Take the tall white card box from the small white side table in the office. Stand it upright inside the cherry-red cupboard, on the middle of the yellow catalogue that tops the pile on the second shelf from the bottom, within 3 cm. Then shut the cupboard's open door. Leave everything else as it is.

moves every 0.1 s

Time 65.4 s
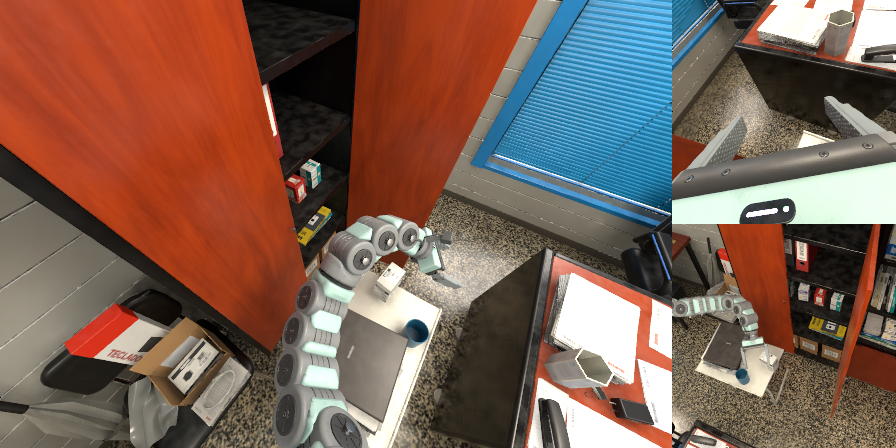C553 R585662333574567499500499400110e494628296

hold
R498501499500499499500
R496503498501498498500
R493506495503496497500
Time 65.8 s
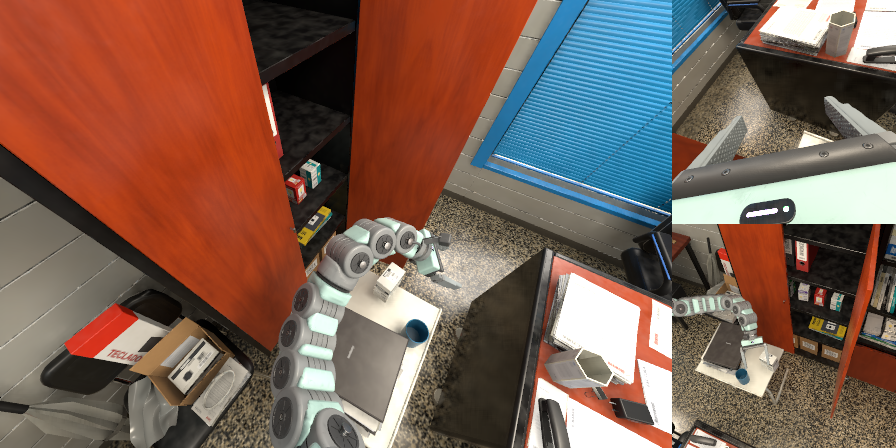C553 R585662332575566501502500400110e492629295

R489508492504494495500
R485509488506492492500
R481513485507491490500
R479514482508489489500e459531454
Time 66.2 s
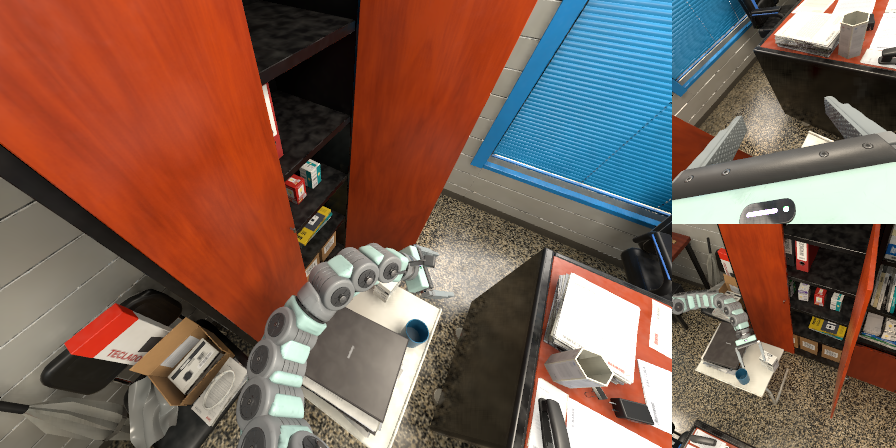C553 R578667327580557516514508401110e478636284

R478515482508488488500
R477514481508488487500
R476515481509488487500e471532440
R476514481509488487500e478535438
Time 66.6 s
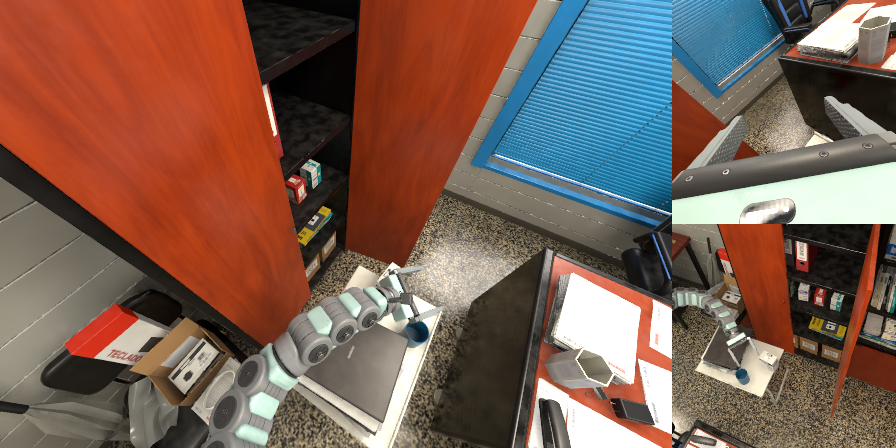C553 R569673319584540537533516407110e464648262

R476514482509488487500
R475513483509487487500
R475512483508487488500
R476510483507486489500
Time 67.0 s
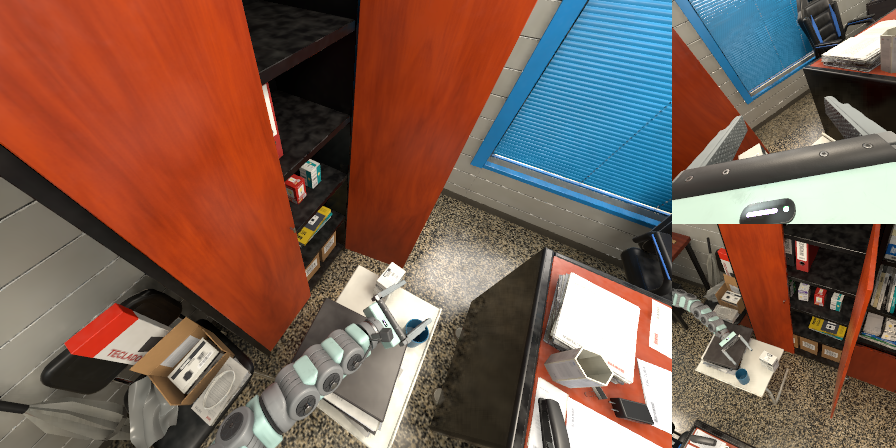C554 R558678312581520555552518416110e456659239

R475506486506485491500
R476504485504484492500
R476500487503483493500
R477497488502482493500
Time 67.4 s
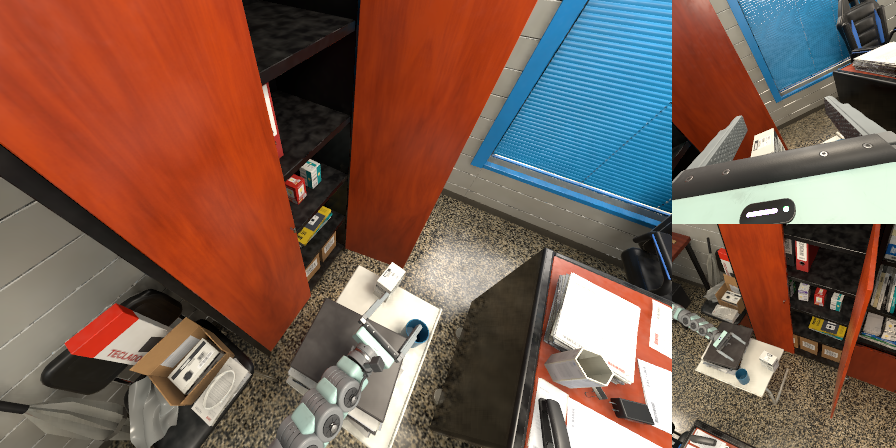C553 R549679307570510571569516430110e461670213

R477496489501481494500
R476497489500481494500
R476496489500482494500
R475497488500482494500
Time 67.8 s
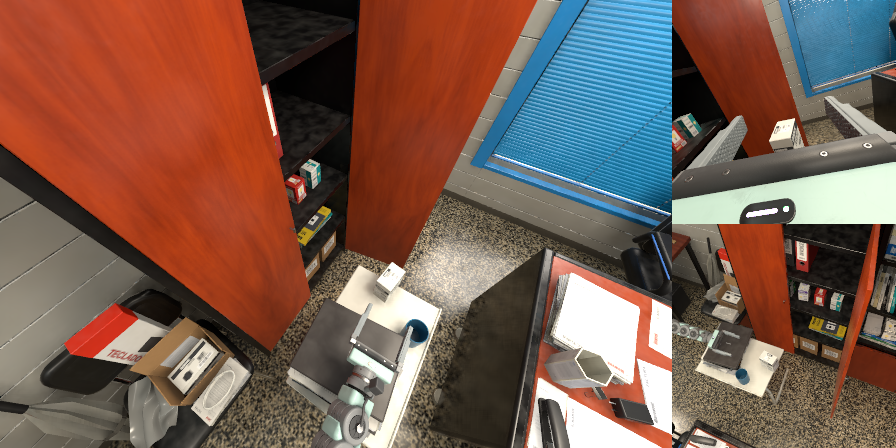C553 R538677302546504589588509454110e476671190

R475497488500482494500
R476497488500482494500
R476497488500481495500
R477497487500481495500
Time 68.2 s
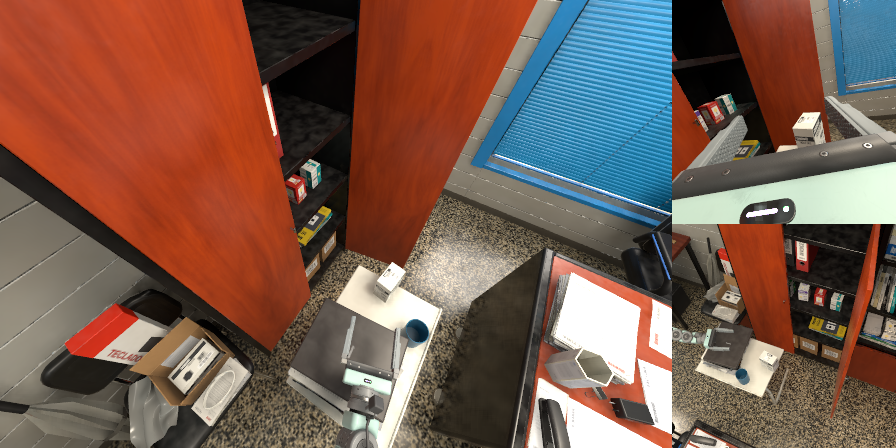C553 R528676297525502597597503475110e481667179

R477497486500481494500e514489488
R477496486501481494500e516491490
R478495486501481494500
R478495486501481494500
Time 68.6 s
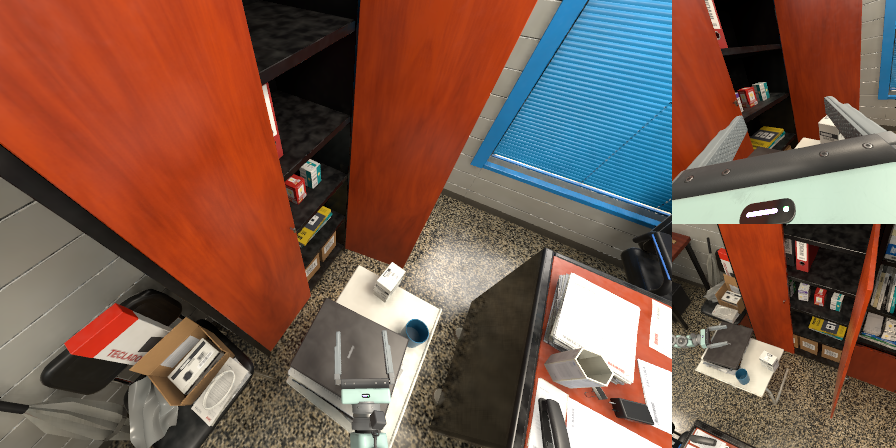C553 R517674291496501600600494504110e486662174

R477496486501481494500
R477496485501481494500
R478496485501481493500
R478497485500481493500
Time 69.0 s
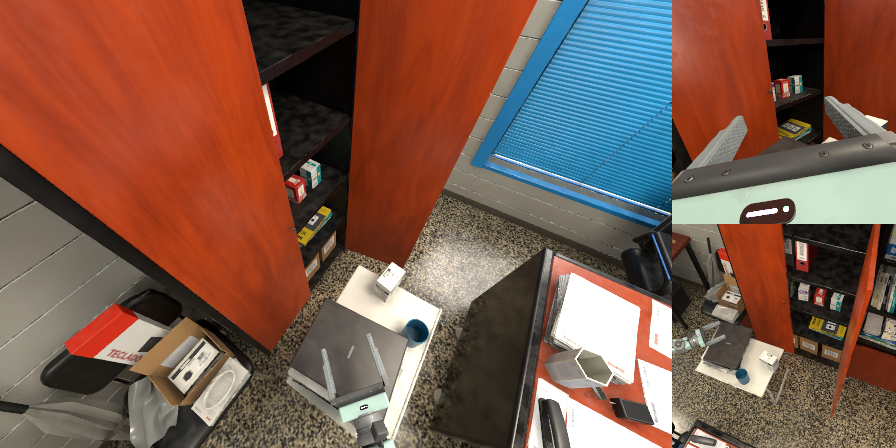C553 R506673284470503595594486530110e493659172

R478497486500482494500
R480496487501484495500
R484497489501486496500
R488497492501489496500e509504506
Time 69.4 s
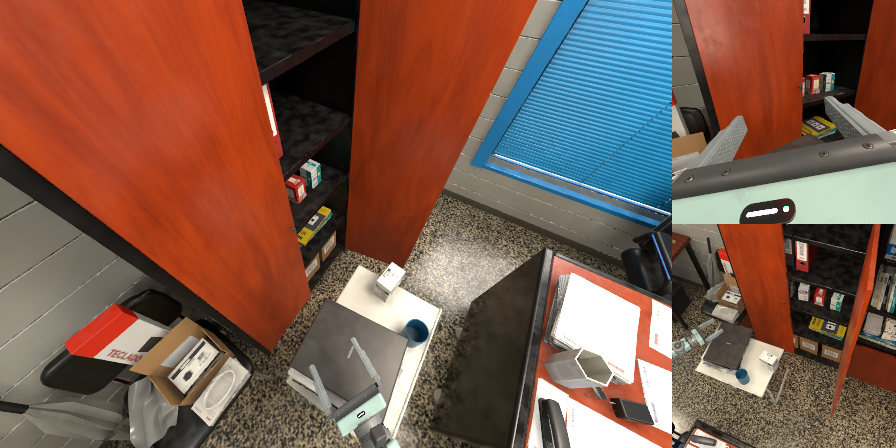C553 R499673279453505588586482548110e501656172

R492498496501493497500e503507507
R495499498501496499500e501506505
R499500499e501504503
hold
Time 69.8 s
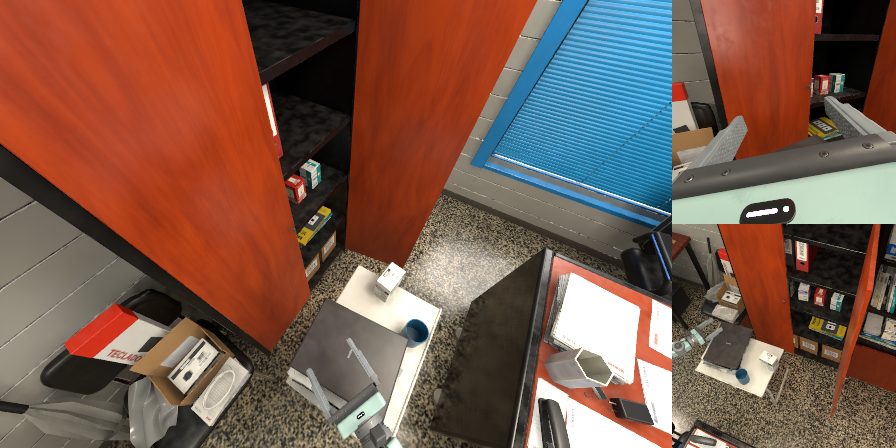C553 R496672278447506585582479553110e501658173

hold
hold
hold
B501498502
B503493507
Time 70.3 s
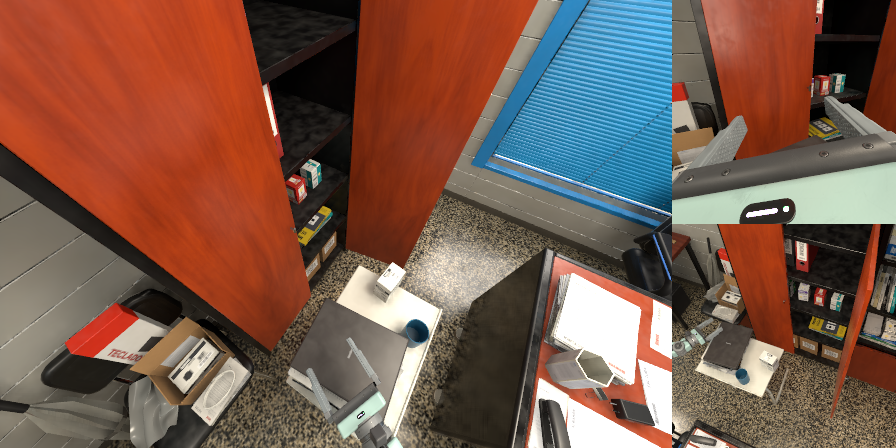C553 R496672278447505584582479553110e501658173

B506489511
B508485515
B511480520
B513476524
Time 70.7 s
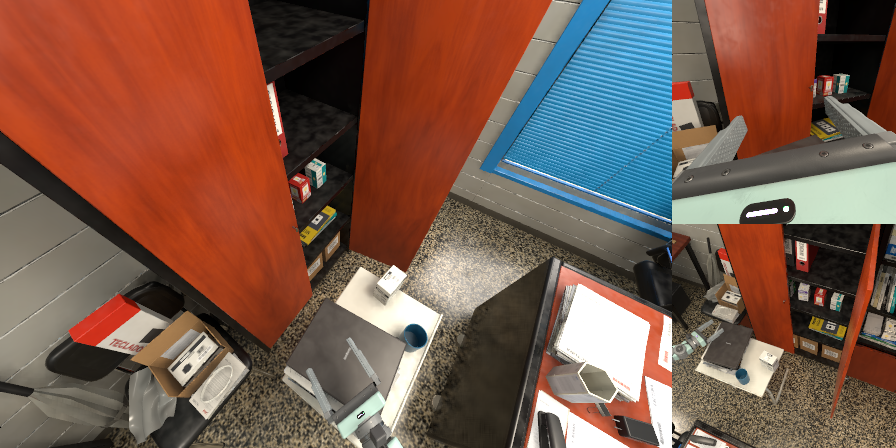C554 R496672278447505585582479553110e500658173

B515472528
B517469532
B519465536
B521462539
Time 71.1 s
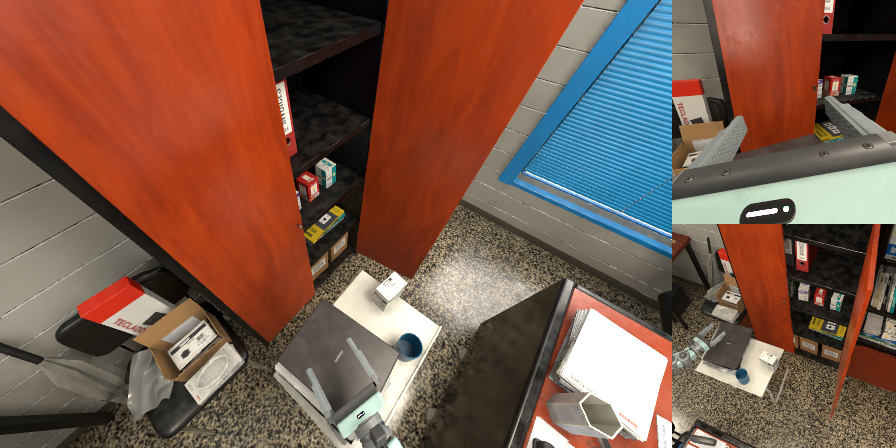C553 R496672278447505585582479553110e501658174

B523458543
B525455546
B527452549
B529449552
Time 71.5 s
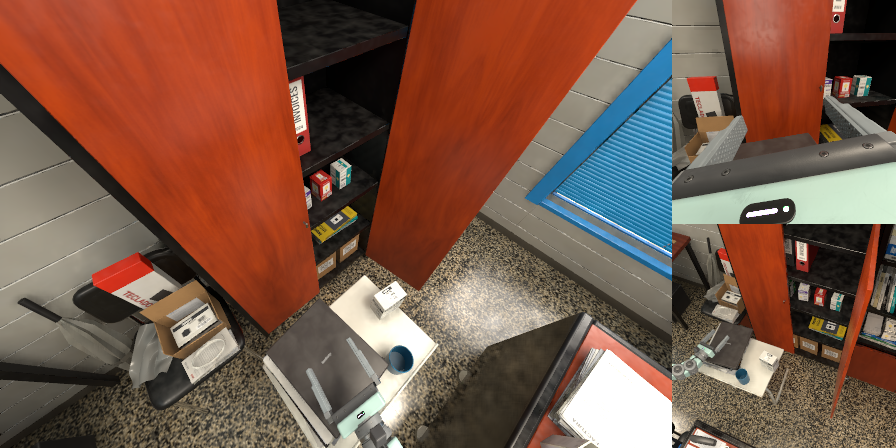C554 R496672278447505585582479553110e501658174

B531447555
B532445557
B533443559
B534440561
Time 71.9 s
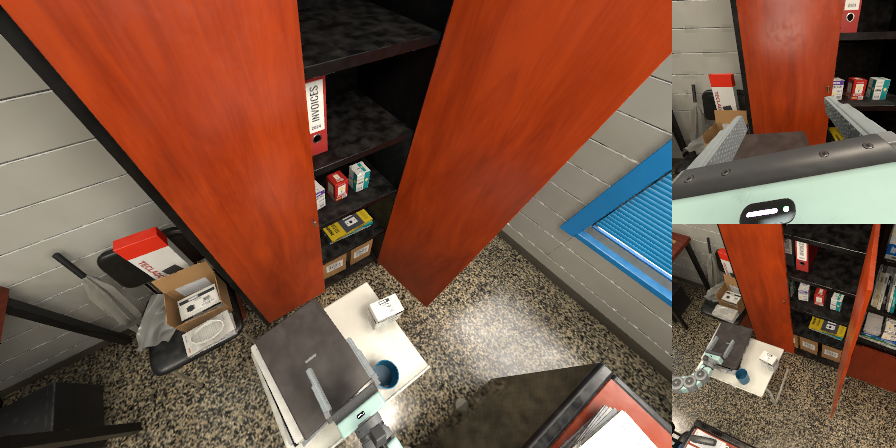C554 R496672278447505585582479553110e497658173

B535439563
B536438564
B537437565
B537436566
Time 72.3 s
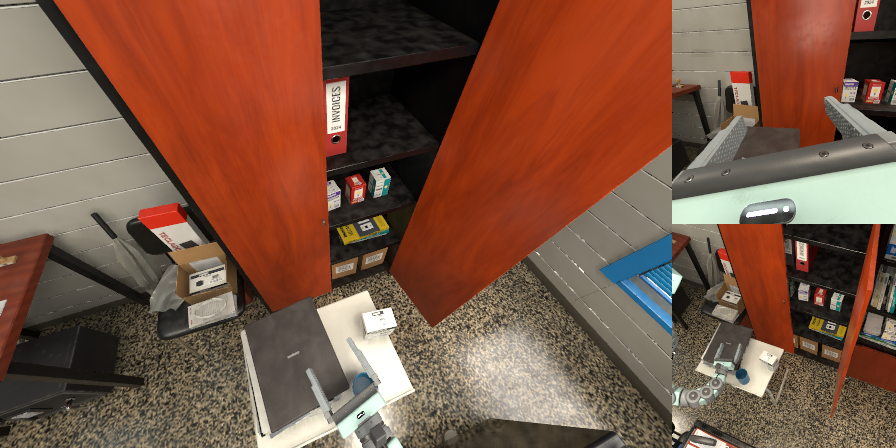C554 R496672278447505585582479553110e501658174

B538436567
B538436567
B538436566
B537436566
